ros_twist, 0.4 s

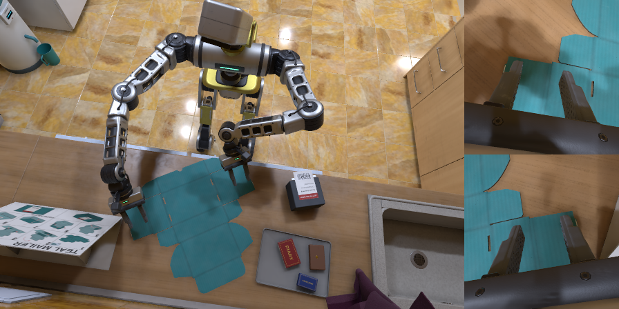R 727 -240 76, 59 36 -72, 52 -85 0, 45. L 514 109 76, 59 36 -72, 52 -85 0, 45. Base. Camera 836 63 1120, -37 0 -93, -14 99 5

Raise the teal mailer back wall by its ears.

right_twist: {linear: {x: 0.007, y: 0.007, z: -0.107}, angular: {x: 0.00, y: 0.00, z: 0.00}}
right_gripper: {position: 0.045}
left_twist: {linear: {x: 0.004, y: 0.005, z: -0.107}, angular: {x: 0.00, y: 0.00, z: 0.00}}
left_gripper: {position: 0.045}
cmd_vel: {linear: {x: 0.000, y: 0.000}, angular: {z: 0.000}}
